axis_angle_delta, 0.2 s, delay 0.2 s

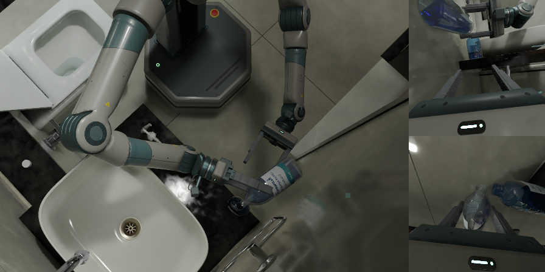R 681 -382 1005, 91 40 -5, -1 -10 -99, 77. L 624 -311 829, 21 -96 21, -98 -21 0, 90. Camera 589 -563 2257, -12 13 -98, 70 71 1

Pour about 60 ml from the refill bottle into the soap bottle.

right position: 0.0 0.1 1.2; rotation: 0.98 -0.19 0.00 10.8; gripper: 6.7
left position: 0.0 0.0 0.0
